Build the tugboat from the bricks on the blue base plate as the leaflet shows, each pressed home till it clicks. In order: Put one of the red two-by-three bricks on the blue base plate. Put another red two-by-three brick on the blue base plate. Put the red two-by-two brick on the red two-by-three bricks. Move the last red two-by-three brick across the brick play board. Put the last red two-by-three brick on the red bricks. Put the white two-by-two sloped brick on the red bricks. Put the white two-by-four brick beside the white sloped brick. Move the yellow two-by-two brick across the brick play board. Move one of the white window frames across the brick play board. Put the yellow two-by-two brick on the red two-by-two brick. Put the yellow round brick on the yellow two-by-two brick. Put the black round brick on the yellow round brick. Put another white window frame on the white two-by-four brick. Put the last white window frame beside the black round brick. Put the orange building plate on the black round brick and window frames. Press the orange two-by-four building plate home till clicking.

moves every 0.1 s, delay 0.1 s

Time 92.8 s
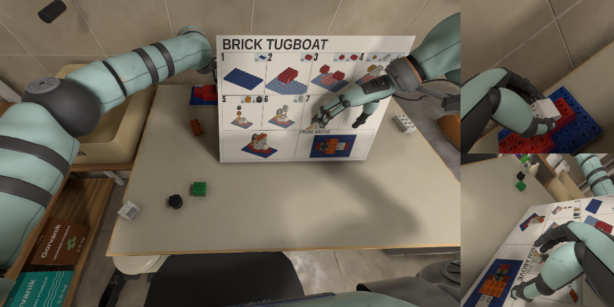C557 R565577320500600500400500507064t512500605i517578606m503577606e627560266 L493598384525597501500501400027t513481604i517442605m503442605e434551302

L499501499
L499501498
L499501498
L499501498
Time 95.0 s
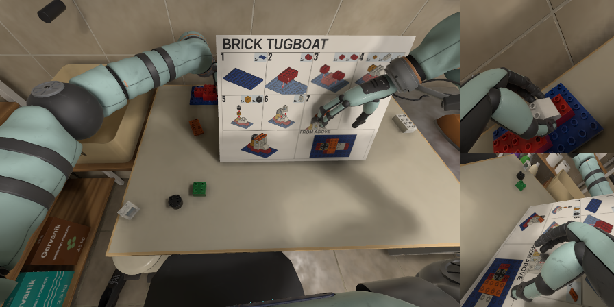C557 R565577320500600500400500507064t512500605i517578606m503577606e627560266 L492601384525597501500501400030t513483604i519441605m504441605e434553301

L499497498t500505500i500494500m500494500
L499497498t500507500i499493500m500494500
L499497498t500505500i499495500
L499496498t500502500
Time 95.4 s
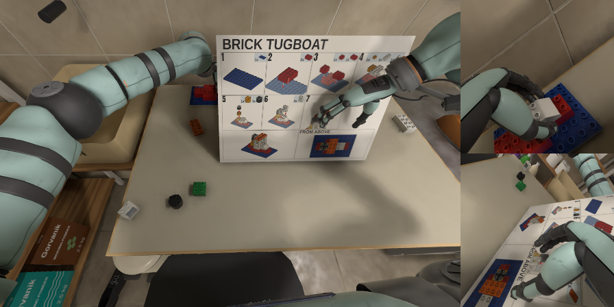C557 R565577320500600500400500507064t512500605i517578606m503577606e627560266 L492600384524597501500501400041t513488604i519435605m504435605e434553302

hold
Lt500499500i499500500
L499498499m499500500
hold
hold
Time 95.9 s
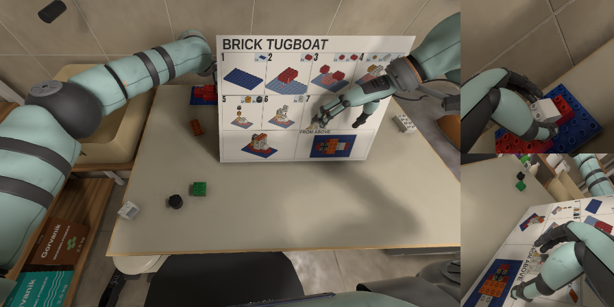C557 R565577320500600500400500507064t512500605i517578606m503577606e627560266 L492600384524597501500501400042t513488604i518434605m504434605e434552302

L499489498t500503500i500497500m500497500
L498477498499501499500t500508500i500491500m500491500
L496463500496503495500t500514500i500486500m500486500
L494453502494505492500t500515501i500483500m500483501e505480501
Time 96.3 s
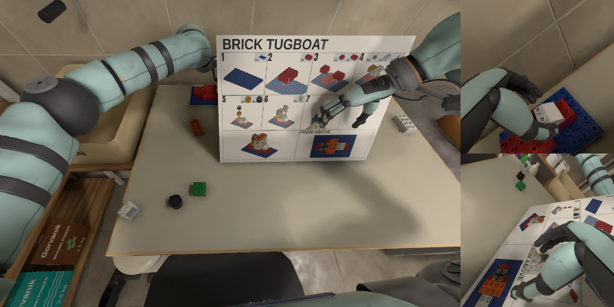C557 R565577320500600500400500507064t512500605i517578606m503577606e627560266 L492595384525597500499501400047t513491604i518431605m503431605e434550302

L491449500498502496500t500516499i500486499m500484500
L490448496504497500500i500491499
L489449491508492500500
L488451486510489499500
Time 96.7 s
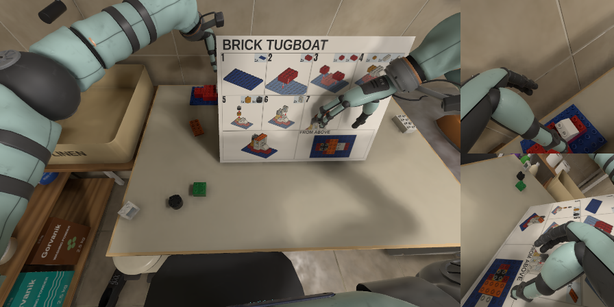C557 R565578320500600500400500507064t512500605i517578606m503577606e627560266 L489574384531595498497499400081t513509604i518412605m503412605e431540301

L489453481508488497500
L491454476504490496500
L495454475499497499500
Re499499502 L499454475496504503500e501471492
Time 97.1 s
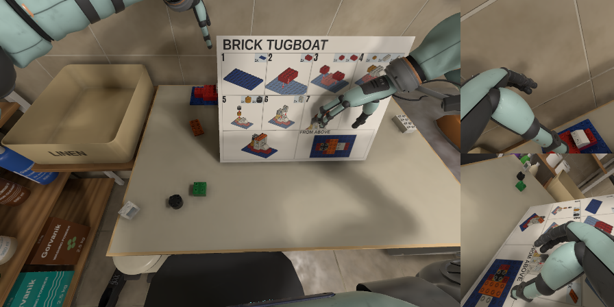C557 R565578320500600500400500507064t512500605i517578606m503577606e627560266 L485553378533593514514510402081t513510603i518411604m503410605e420528297

L502455474494508506500
L503457475494510507500
L502470479496508505500
L501484483497505503500
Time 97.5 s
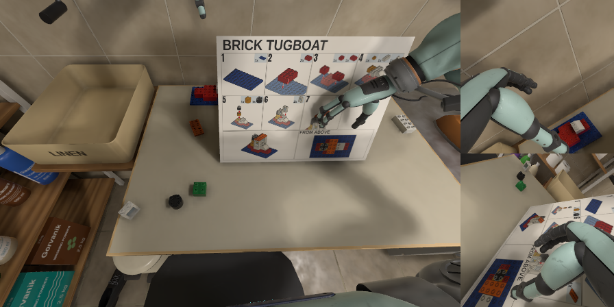C557 R565578321500600500400500507064t512500605i517578606m503577606e627560266 L486534367527596505504504400081t513510603i518411604m503410605e421516294

L499493490
hold
hold
hold
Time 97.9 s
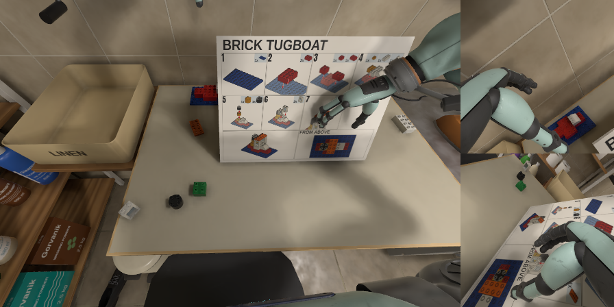C557 R565578321500600500400500507064t512500605i517578606m503577606e627560267 L486530362524597501500501400081t513510603i518411604m503410605e421513293

hold
B499494493
B497484481
B495473468
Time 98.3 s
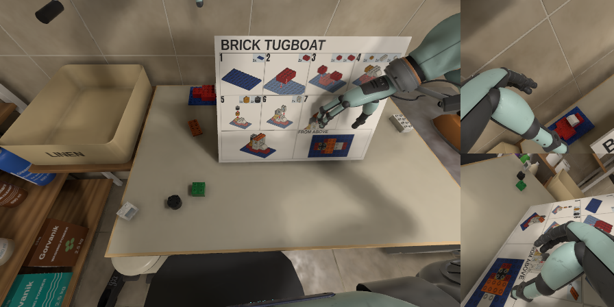C557 R565577320500600500400500507064t512500605i517578606m503577606e628560266 L486530362525597501500501400081t513510603i518411604m503410605e422513292

B493463456
B491455446
B489448438
B488443431
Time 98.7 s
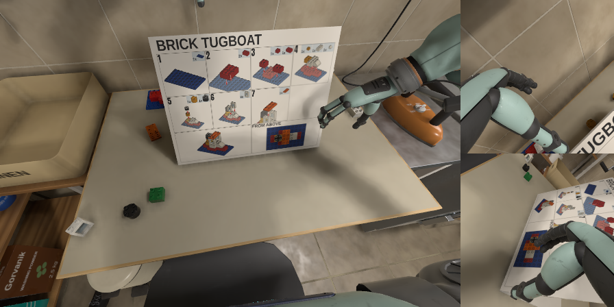C557 R565578320500600499400500507064t512500605i517578606m503577606e623560268 L487530362524597501499501400081t513510603i518411604m503410605e417513290

B487440427
B486439426
B487441429
B488444433
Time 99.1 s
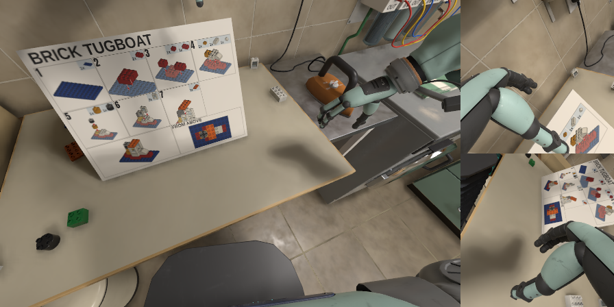C557 R565578320499600500400499507064t512500605i517578606m503577606e622560269 L486530362524597501500501400081t513510603i518411604m503410605e415513290

B489450439
B491457447
B493466458
B496476471
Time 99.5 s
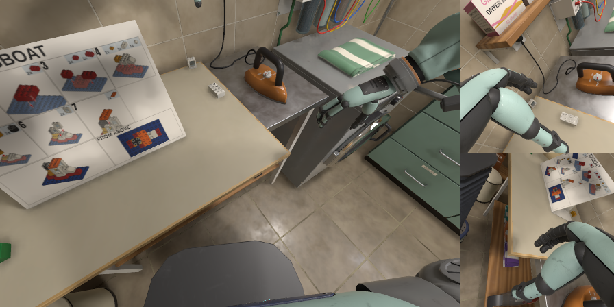C557 R564578320499600500400499507064t512500605i517578606m503577606e622560269 L485530362524597501500501400081t513510603i518411604m503410605e415513291

B498486484
hold
hold
hold
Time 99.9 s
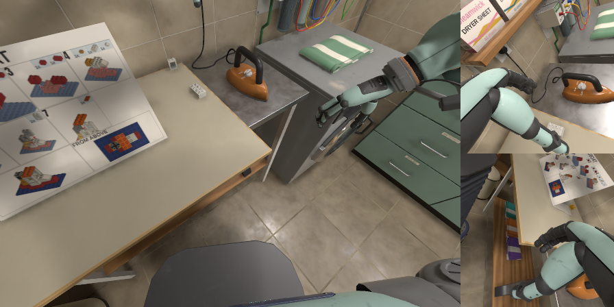C557 R564578321499600500400499507064t512500605i517578606m503577606e625560267 L485530362524597501500501400081t513510603i518411604m503410605e419514292

hold
hold
hold
hold
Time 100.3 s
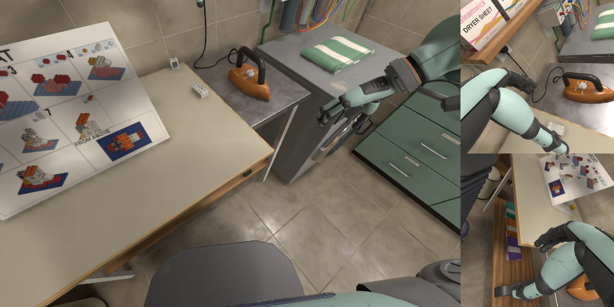C557 R565578321499600500400500507064t512500605i517578606m503577606e627560266 L486530362524597501500501400081t513510603i518411604m503410605e421513293

hold
hold
hold
L497508502500497500500
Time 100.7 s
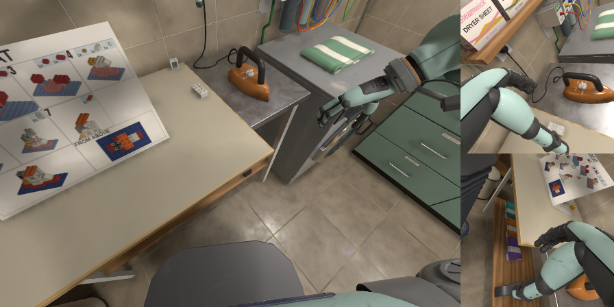C557 R565578321500600500400500507064t512500605i517578606m503577606e627560266 L486530362524597501500501400081t513510603i518411604m503410605e421513293

L495520506500494500500
L492533511500490500500
L488544516500486499500
L487548518500485499500
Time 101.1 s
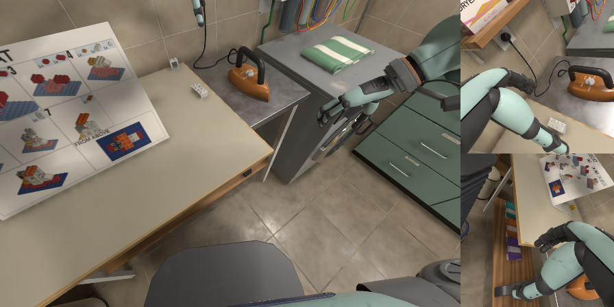C557 R565578321500600500400500507064t512500605i517578606m503577606e627560267 L483542367524597504512501401081t513510603i518411604m503410605e420517294

L487549517500485500500
L487549517500485500500
L488549517501485499500
L488548517501485499500
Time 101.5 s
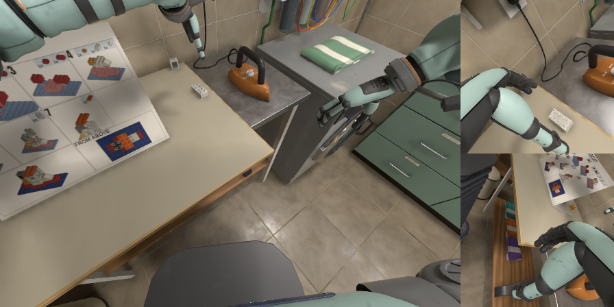C557 R565578320500600500400500507064t512500605i517578606m503577606e627560266 L478565375524597509534500406081t513510603i518411604m503410605e421526297

L487549517500485500500
L487549517500485500500
L488547516501485500500
L491537512501488500500
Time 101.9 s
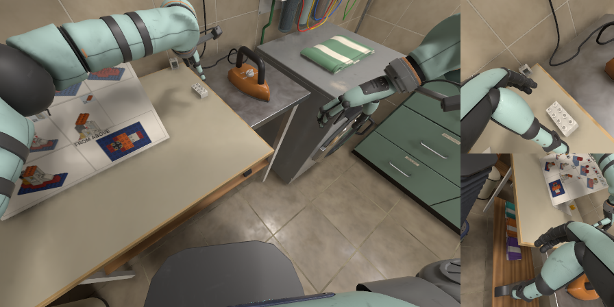C557 R565578320500600500400500507064t512500605i517578606m503577606e627560266 L473587384521597514555500416081t513510603i518411604m503410605e426538300

L494524508501492500500
L496511503
hold
hold
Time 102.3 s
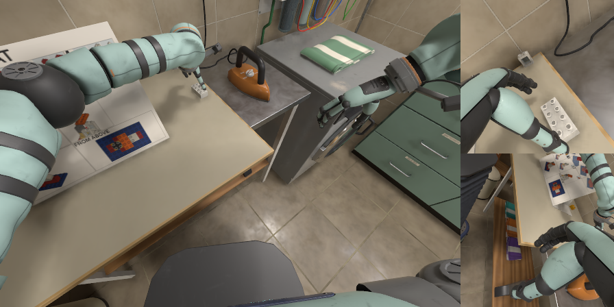C557 R565578320500600500400500507064t512500605i517578606m503577606e627560266 L471597387520597517563500422081t513510603i518411604m503410605e431545302

hold
L500504499500499500500t500498501i500507501m500503500e507501501
L501511500t500496501i500509501m500506500
L501514500t500496501i500508501
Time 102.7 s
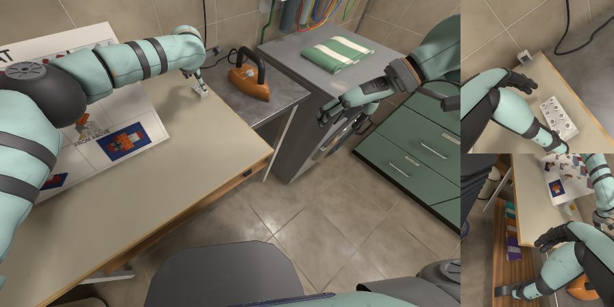C557 R565578320500600500400500507064t512500605i517578606m503577606e627560266 L471598388520597517563500423081t513510603i518415605m503412605e432545302

L502515500500499499500t500495501i500506500m500506500
L501513501i500506500m500506500
L502510500500500500500t500497500i500505500m500506500
L500505499t500497500i500506500m500505500
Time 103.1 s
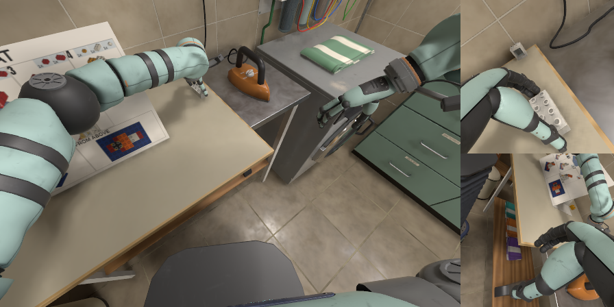C557 R565578320500600500400500507064t512500605i517578606m503577606e627560266 L472604388520596517564500423072t513505604i518423605m503418605e435549302

Li500506500m500505500
Lt500498499i500506500m500505500
Lt500501500i500501500m500505500
Lm500505500
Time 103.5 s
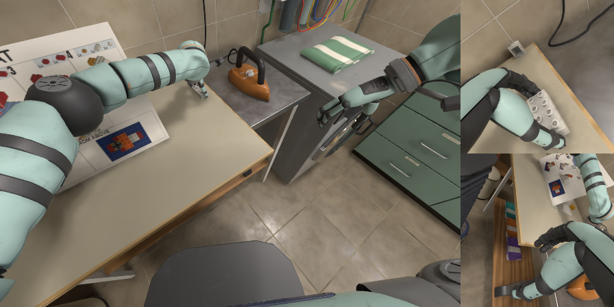C557 R565578320500600500400500507064t512500605i517578606m503577606e627560266 L472606389520597517564500423063t513503604i518429605m503425605e436550302

Li500499500m500505500
L500496498m500505500
L499487499i500501500m500500501
L498476499t500492501i500505500m500501500
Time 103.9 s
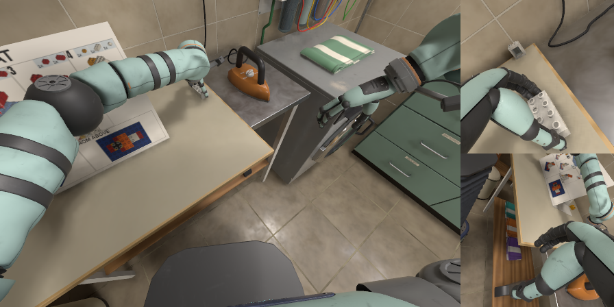C557 R565578320500600500400500507064t512500605i517578606m503577606e627560266 L472605389520597517564500423063t513505604i518428605m503430605e436550302

L496461499501502500500t500485502i500509500m500503500
L493449500501503501500t500482501i500511499m500505498
L490445497501504502500m500506499e490470497
L487444494502506503500t501484501i500511499m500507499
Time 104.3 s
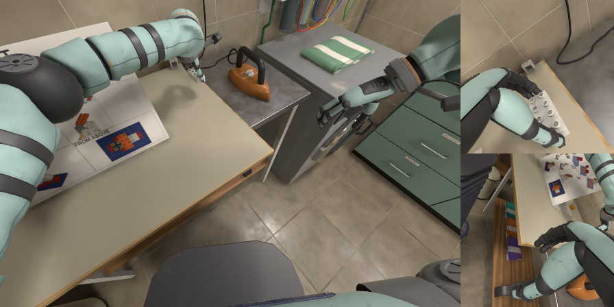C557 R565578320500600500400500507064t512500605i517578606m503577606e627560266 L470587389520597517562501421059t512501605i518430605m503429605e433543302

L485445491502508503500
L483446489503510503500
L482447487504511504500i499511499
L482448486504512504500
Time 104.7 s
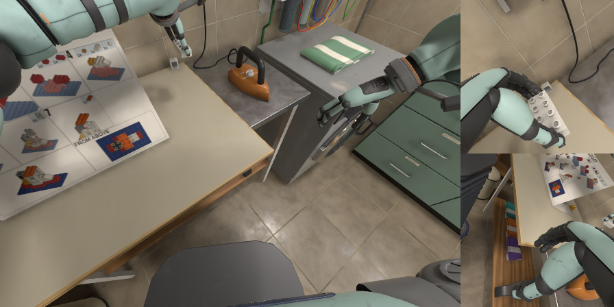C557 R565578320500600500400500507064t512500605i517578606m503577606e627560266 L464563386517597519550508414059t513501605i518430605m503430605e423529298

L480449486504512504500
L476451484505513504500
L470456482505513503500
L464461480505513503500
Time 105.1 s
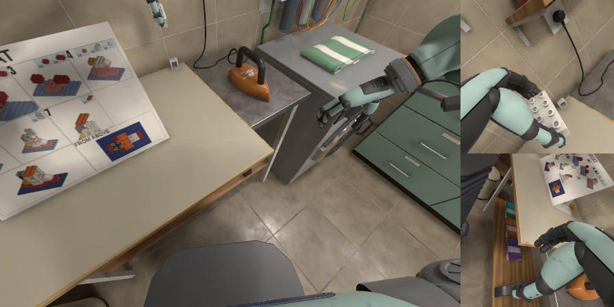C557 R565578320499600500400499507064t512500605i517578606m503577606e627560266 L454542380515596523532518407059t513502605i517430605m503430605e410521291

L458469478505512503500e463495473
L454476477505511502500
L451483477504510501500
L450491477503509501500
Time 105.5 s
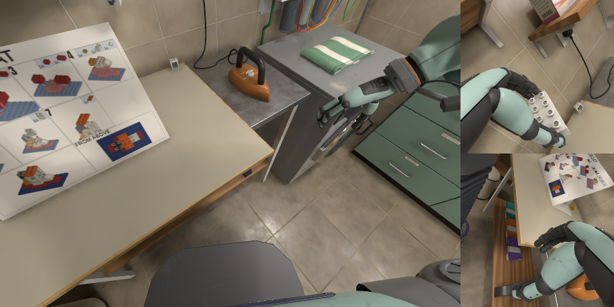C557 R565578321499600500400500507064t512500605i517578606m503577606e627560266 L436530371515595528514526405059t513502605i517430605m503430605e394519280

L449497477503507501500
L448501478502505501500
L448504478
L449507478500501500500
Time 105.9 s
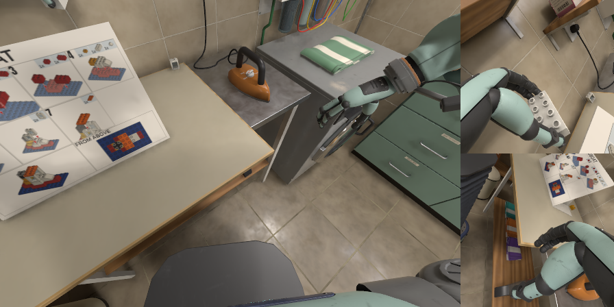C557 R565578321500600500400500507064t512500605i517578606m503577606e627560267 L413529361517594531504531405059t513502605i517430605m503430605e379523265

L450509479499500500500
L450510479498499500500
L450511480497496499500
L450513481496494499500t499484501m501506499
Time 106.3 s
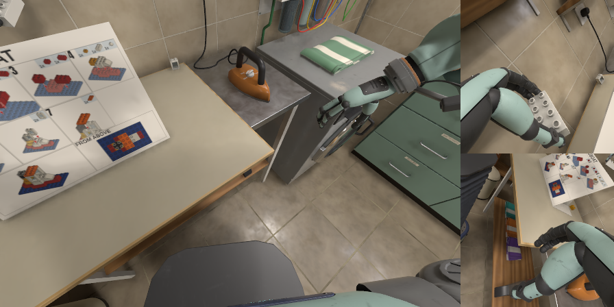C557 R565578321500600500400500507064t512500605i517578606m503577606e627560267 L391534352517594530505529405059t513502605i517430605m503430605e372526251

L451514482496493499500
L451516483495491498500
L451518484494490498500
L451519485494489498500
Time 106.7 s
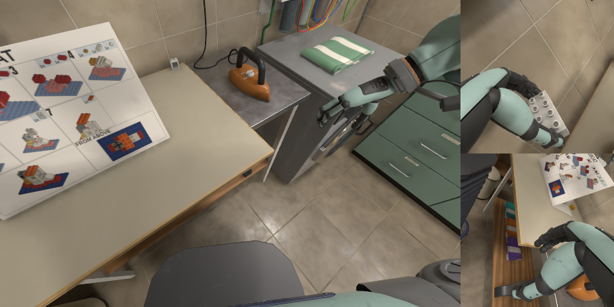C557 R565578321500600500400500507064t512500605i517578606m503577606e627560267 L368541345517595525518522404059t512502605i517431605m504430605e369527242

L452522487494488497500e500501497
L453525488494488497500
L454526490495488497500
L456529491495488497500
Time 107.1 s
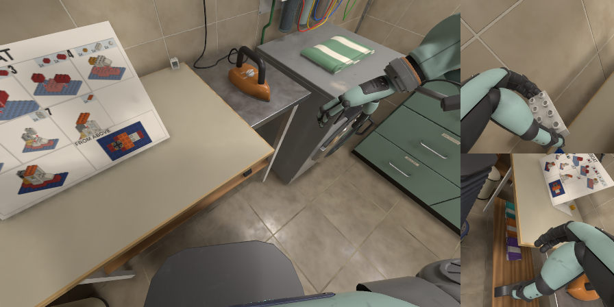C557 R565577321500600500400500507064t512500605i517578606m503577606e627560267 L347552339517597519535512407059t512502605i517431605m504430605e369527240

L458532491495488497500t501484501m500506499
L460535490496489497500
L465539488497490497500
L471542487497492498500
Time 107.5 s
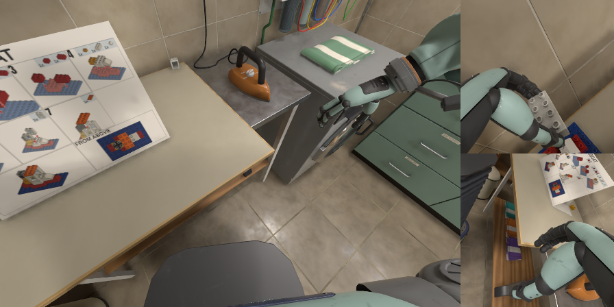C557 R565578321500600500400500507064t512500605i517578606m503577606e628560267 L328567335520597516551504414059t512502605i517431605m504430605e369532245

L481546484498494499500
L491546482499495499500
L498537484
L501524488500499500500
